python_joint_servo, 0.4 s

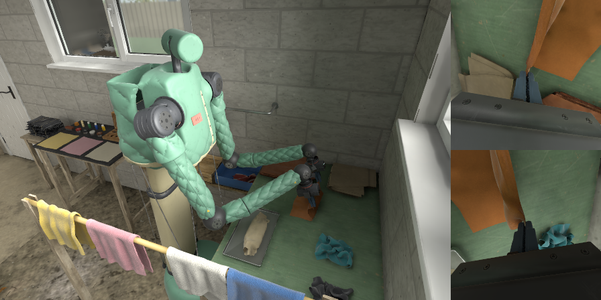R joints 19 -2 -43 93 -3 -92 -47, 703 148 912, 37 0 -93, 93 0 37, 2. L joints 4 9 6 107 11 -90 -94, 703 372 913, 36 0 -93, -93 0 -36, 3. Torso joints 943. Base. Camera 765 -1029 1974, -37 77 -53, 92 40 -6
right.servo_j([0.338, -0.035, -0.756, 1.615, -0.055, -1.603, -0.819])
right.gripper.move(0.002)
left.servo_j([0.068, 0.159, 0.113, 1.864, 0.183, -1.568, -1.636])
left.gripper.move(0.003)
torso.move(0.943)
base.move(0.000, 0.000, 0.000)

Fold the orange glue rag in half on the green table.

right.servo_j([0.324, -0.031, -0.766, 1.633, -0.067, -1.606, -0.809])
right.gripper.move(0.004)
left.servo_j([0.043, 0.159, 0.119, 1.887, 0.182, -1.553, -1.631])
left.gripper.move(0.004)
